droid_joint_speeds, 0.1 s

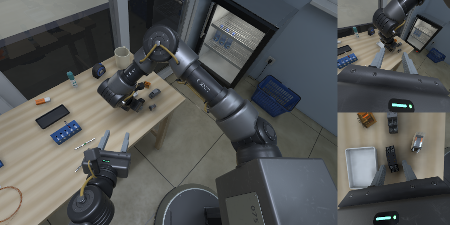R joints -64 139 23 96 -68 11 79, 432 -553 26, -27 -37 -89, -81 59 0, 46. L joints 73 -9 -52 81 -59 -4 -112, 470 -278 276, -10 -93 -34, -99 11 0, 48. Torso joints 655. Camera 396 -64 790, -14 -51 -85, -99 3 15

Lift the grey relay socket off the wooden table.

[0.19, -0.03, -0.03, 0.11, -0.10, 0.05, -0.02, 0.59, 0.00, 0.00, 0.00, 0.01, 0.00, -0.01, 0.00, 0.57, 0.001]
